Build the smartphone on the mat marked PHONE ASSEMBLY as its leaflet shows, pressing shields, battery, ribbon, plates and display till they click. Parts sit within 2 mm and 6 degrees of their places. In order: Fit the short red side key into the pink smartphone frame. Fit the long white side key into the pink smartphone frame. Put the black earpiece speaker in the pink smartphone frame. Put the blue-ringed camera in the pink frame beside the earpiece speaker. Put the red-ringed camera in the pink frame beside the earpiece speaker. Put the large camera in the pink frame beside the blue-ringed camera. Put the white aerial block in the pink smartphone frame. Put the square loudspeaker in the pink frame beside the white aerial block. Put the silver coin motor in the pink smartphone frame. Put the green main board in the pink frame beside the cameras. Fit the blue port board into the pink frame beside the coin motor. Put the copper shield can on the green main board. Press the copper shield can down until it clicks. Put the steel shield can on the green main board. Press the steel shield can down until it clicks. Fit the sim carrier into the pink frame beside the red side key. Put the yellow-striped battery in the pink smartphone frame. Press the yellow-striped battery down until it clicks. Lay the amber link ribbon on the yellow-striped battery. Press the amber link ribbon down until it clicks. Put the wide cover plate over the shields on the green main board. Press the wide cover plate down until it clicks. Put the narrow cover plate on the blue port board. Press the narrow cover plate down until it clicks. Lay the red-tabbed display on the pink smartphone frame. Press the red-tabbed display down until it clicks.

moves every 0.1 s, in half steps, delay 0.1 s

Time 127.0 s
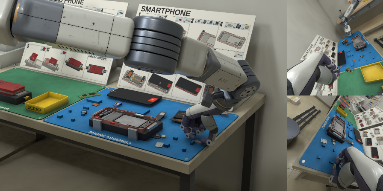C521 R539639526500600500428500570007t518530606i518561607m507543572r490540564l479539558e508555460 L430581622517598489407520530000t514461623i522452625m504451624r488449622l472447610e344556583

Rm500500497r500500497l501501497 Li500498500
Ri501496499m500500497r500500497
Rm500500497r500500497l500500498
R500500500m500500497r500500497l500500498 Li500498500
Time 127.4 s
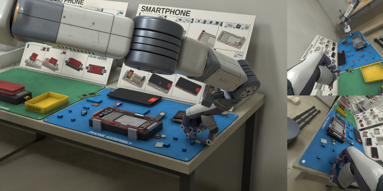C521 R539638526500600500428500570006t518531606i518561608m507543569r490540561l479540555e508555460 L430581622517598489407520530000t514461623i521452625m504451624r488449622l472447610e344556583

R500494500
R497484501500498500500m500500497r500501498l500501498
R488464505 Li501498500
R471450507500496500500 Li501497500
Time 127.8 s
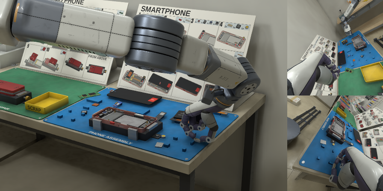C521 R538635526500600500428500569006t518531606i518561608m507543565r490541558l479540553e509553458 L430581622517598489407520530000t514461623i521452625m504451624r488449622l472447610e344556583

R440452515500492500500m500501499r499502499l500501500
R410462524500488500500
R395474530500486500500
R393484531500486500500
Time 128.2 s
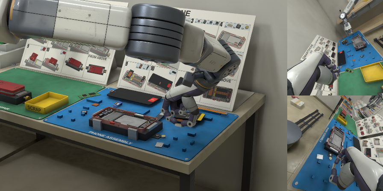C521 R520626531501600500422500563007t518531606i518561608m507544564r490542557l478541552e509547451 L430581622517598489407520530000t514461623i522452625m504451624r488449622l472447610e344556583

R394496529499488502500
R394504529499488502500
R418512522502490501500 Li500498500
R444518515502492501500
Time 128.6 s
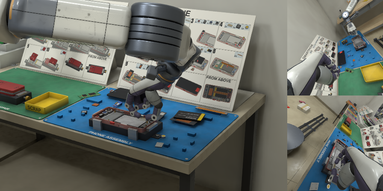C521 R499626537501600500417501556007t518531606i518561608m507544564r490543557l478541552e509548452 L430581622517598489407520530000t514461623i522452625m504451624r488449622l472447610e344556583

R473524508
R492524502
R500516500
hold
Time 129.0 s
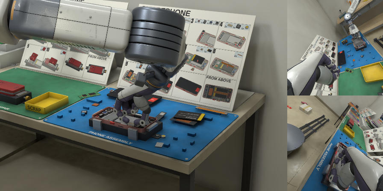C521 R496631538500600500416500555007t518531606i518561608m507544564r490543557l478541552e509550454 L430581622517598489407520530000t514461623i521452625m504451624r488449622l472447610e344556583

hold
hold
R501500498500512500500
R503502499500522500500
R501502498500516500500
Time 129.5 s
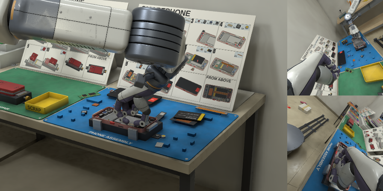C521 R496631537500600500419500559007t518531606i518561608m507544564r490543557l478541552e509549452 L430581622517598489407520530000t514461623i521452625m504451624r488449622l472447610e344556583

R500502500
hold
hold
hold
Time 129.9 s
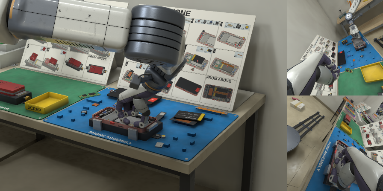C521 R496631537500600500422500563007t518531606i518561608m507544564r490543557l478541552e509549452 L430581622517598489407520530000t514461623i521452625m504451624r488449622l472447610e344556583

hold
Rt500501500i500498499
Rt499500500i500499500
R500496500t500498500i500502500
R500488500t500497500i500503500
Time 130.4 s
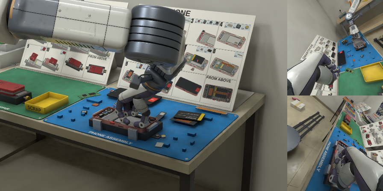C521 R496631537500600500422500563007t517531607i518561608m507544564r490543557l478541552e509549452 L430581622517598489407520530000t514461623i521452625m504451624r488449622l472447610e344556583

R500484500t501499500m500500502r500499501l500499501
R500484500m500499505r500498504l501498503
R502490501t500501500m500499507r500499504l500499502
R502496501m500500506l500500502
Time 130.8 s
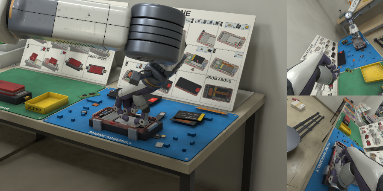C521 R496628537500600500422500563009t518529607i518564608m507543569r490541561l478540555e509548451 L430581622517598489407520530000t514461623i521452625m504451624r488449622l472447610e344556583

Rm500500505r500500502l500500502
Rr500500502
R500496500t499499500i499501500r500500502l500500502
R500476500r500500502
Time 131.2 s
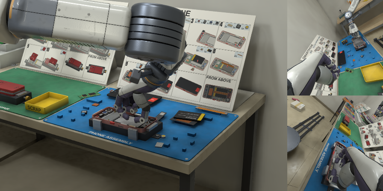C521 R496628538500600500422500563009t518530607i518564608m507543574r490541563l478540557e509548451 L430581622517598489407520530000t514461623i521452625m504451624r488449622l472447610e344556583

R499458502500498500500t500499500r500500502l501500502
R485468515500492500500r500500502
R469488533500484500500e504514534
R453500550500476500500r500499501l500499501
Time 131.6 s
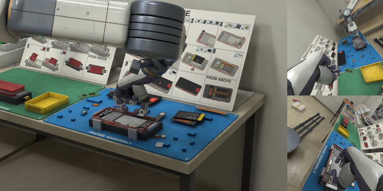C521 R494622540500600500420500560010t517529607i517565608m507543574r490541565l479540559e509548453 L430581622517598489407520530000t514461623i521452625m504451624r488449622l472447610e344556583

R447502560500472500500
R440506565500468500500
R438506564500468500500
R439508563500470500500
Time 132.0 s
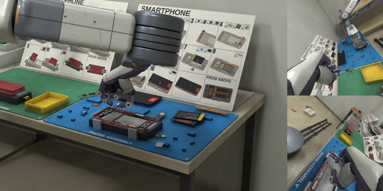C521 R482623553500600500409500541010t517529607i517565608m507543574r490540566l478539560e508556469 L430581622517598489407520530000t514461623i521452625m504451624r488449622l472447610e344556583

R441510564500470500500
R441514564500470500500e478528592
R441520564500470500500
R443528560500470500500
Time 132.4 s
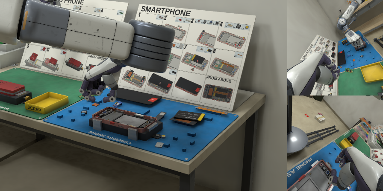C521 R469625566500600500402500519010t517529607i517565608m507543574r490540566l478539560e504563489 L430581622517598489407520530000t514461623i521452625m504451624r488449622l472447610e344556583

R447538553500472500500
R461544538500480500500
R482542520
R494528506501498498500
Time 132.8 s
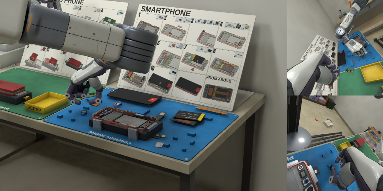C521 R459635576500600499400500502010t517529607i517565608m507543574r490540566l478539560e496569502 L430581622517598489407520530000t514461623i521452625m504451624r488449622l472447610e344556583

hold
hold
Li500497500
hold
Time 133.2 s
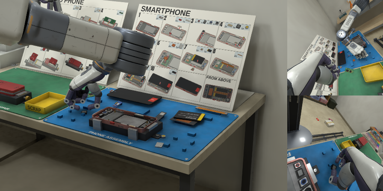C521 R459636576500600500400500502010t517529607i517565608m507543574r490540566l478539560e496570502 L430581622517598489407520530000t514461623i521452625m504451624r488449622l472447610e344556583

R500506500500498500500
R498510499 Li501498500
R498510499 Li501498500
R500508500502500501500
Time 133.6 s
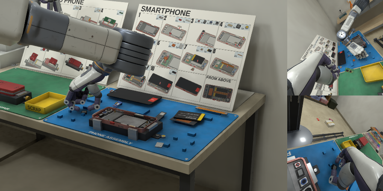C521 R459637576500600500400500501010t517529607i517565608m507543574r490540566l478539560e495570503 L430581622517598489407520530000t514461623i522452625m504451624r488449622l472447610e344556583

R500506500
R500506500
hold
hold
